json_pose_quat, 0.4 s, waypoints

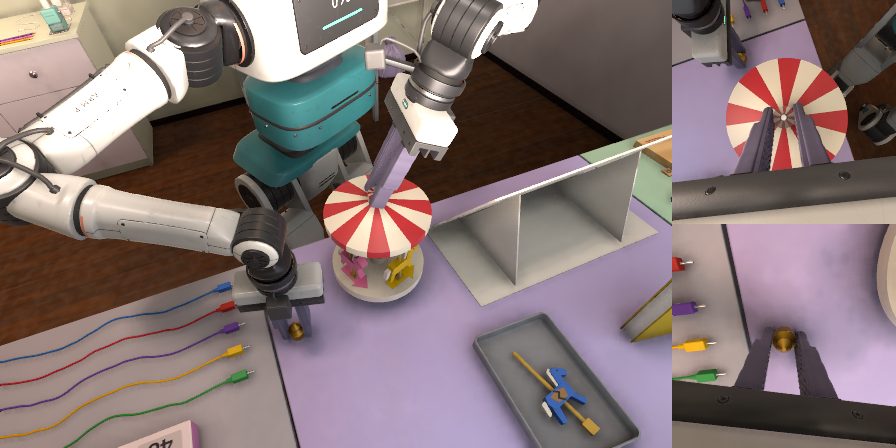R 343 -370 15, 0 0 -100, 67 74 0, 29. L 365 -172 216, -25 -32 -91, -80 60 0, 25. Base. Camera 643 -498 629, -51 43 -75, 72 69 -9
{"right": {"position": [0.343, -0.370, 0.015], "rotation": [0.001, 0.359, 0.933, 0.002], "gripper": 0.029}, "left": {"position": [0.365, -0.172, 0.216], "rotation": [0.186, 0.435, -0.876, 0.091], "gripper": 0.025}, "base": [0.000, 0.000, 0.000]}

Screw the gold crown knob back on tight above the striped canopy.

{"right": {"rotation": [0.002, 0.359, 0.933, 0.002], "gripper": 0.000}, "left": {"position": [0.366, -0.172, 0.216], "rotation": [0.180, 0.501, -0.840, 0.106], "gripper": 0.052}}
